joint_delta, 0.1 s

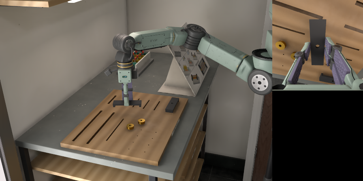R joints 36 110 -88 82 -70 94 41, 786 74 88, -1 1 -100, 11 -99 -1, 34. Torso joints 616. Base. Camera 530 1261 690, 16 -89 -42, -99 -16 -3

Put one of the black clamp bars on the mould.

R452506511409494542336468
